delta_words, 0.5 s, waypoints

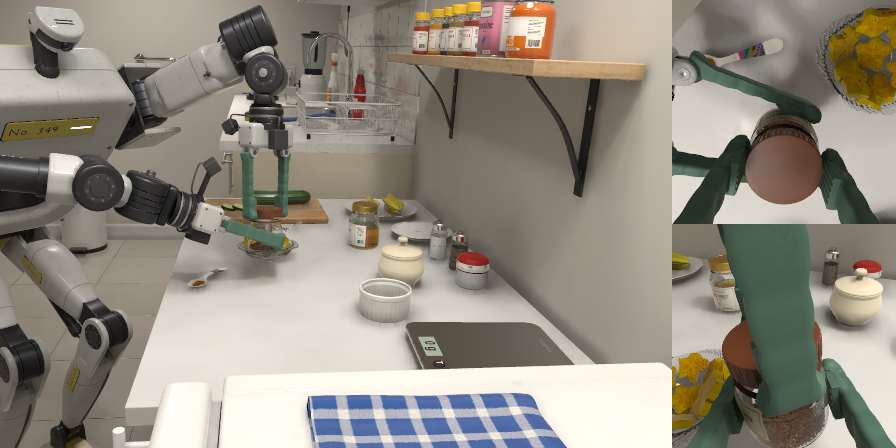R -117 347 1115, 80 39 45, 53 -13 -84, 61. L -121 294 1120, 2 99 -14, 70 9 71, 58. Camera 1188, 1 27 96, 100 -4 0

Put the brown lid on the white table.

R away 1 tipaway 0 close 9 L left 1 up 8 ccw 12 tipleft 2 close 9
